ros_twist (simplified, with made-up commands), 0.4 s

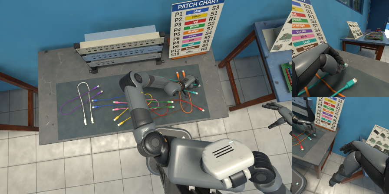R 311 -420 223, -7 29 -95, 98 18 -2, 96, tips 17 -13 122, 29 106 123, 6 107 125, -18 107 121. L 501 -54 56, 0 -65 -76, -90 34 -29, 2, tips 19 -36 124, 24 -51 123, 6 -58 126, -14 -42 56. Base. Camera 126 240 1196, 21 3 -98, 12 -99 0

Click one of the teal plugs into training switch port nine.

right_twist: {linear: {x: 0.000, y: 0.000, z: 0.000}, angular: {x: 0.00, y: 0.00, z: 0.00}}
right_gripper: {position: 0.096}
right_thumb: {thumb_x: 0.000, thumb_y: 0.000, thumb_z: 0.000}
right_index: {index_x: 0.000, index_y: 0.000, index_z: 0.000}
right_middle: {middle_x: 0.000, middle_y: 0.000, middle_z: 0.000}
right_ring: {ring_x: 0.000, ring_y: 0.000, ring_z: 0.000}
left_twist: {linear: {x: -0.001, y: 0.045, z: 0.128}, angular: {x: -0.03, y: -0.01, z: 0.99}}
left_gripper: {position: 0.000}
left_thumb: {thumb_x: 0.000, thumb_y: -0.007, thumb_z: -0.004}
left_index: {index_x: 0.000, index_y: 0.000, index_z: 0.000}
left_middle: {middle_x: 0.000, middle_y: 0.005, middle_z: -0.001}
left_ring: {ring_x: 0.000, ring_y: 0.000, ring_z: 0.000}
cmd_vel: {linear: {x: 0.000, y: 0.000}, angular: {z: 0.000}}
